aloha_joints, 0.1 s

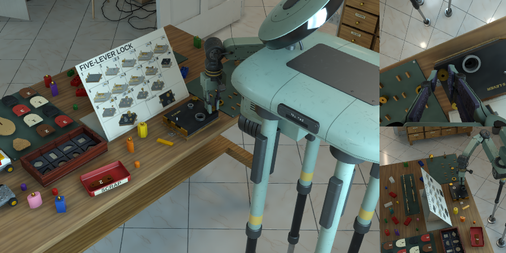R joints 89 104 -73 138 -69 91 -107, 518 -88 867, 0 0 -100, 37 93 0, 23. Torso joints 582. Base. Camera -488 1015 1960, 56 -54 -63, -70 -71 0
[1.550, 1.813, -1.282, 2.404, -1.198, 1.584, -1.868, 0.19, 0.582, 0.000, 0.000, 0.000]

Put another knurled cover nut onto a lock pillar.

[1.577, 1.881, -1.303, 2.410, -1.172, 1.508, -1.423, 0.11, 0.582, 0.000, 0.000, 0.000]
